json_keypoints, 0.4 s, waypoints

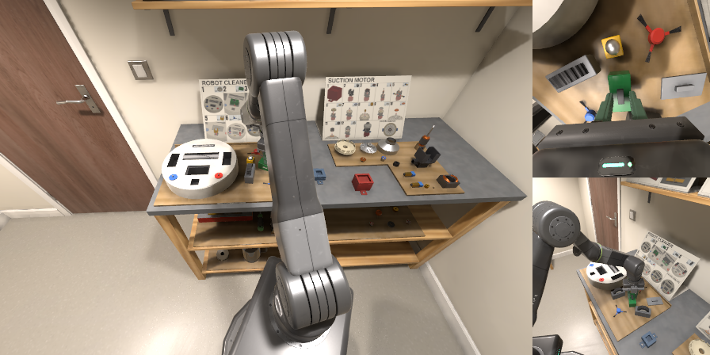R 545 289 62, 0 0 -100, 100 -5 0, 28. Base. Camera -94 33 683, 63 26 -73, 38 -92 0
{"arm": {"points": [545.0, 289.3, 182.5, 521.1, 290.6, 62.4, 569.4, 288.4, 62.5]}, "base": [0.0, 0.0, 0.000]}

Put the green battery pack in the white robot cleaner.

{"arm": {"points": [544.8, 288.9, 178.4, 534.3, 289.5, 58.4, 554.5, 288.4, 58.4]}, "base": [-0.1, 0.0, 0.000]}
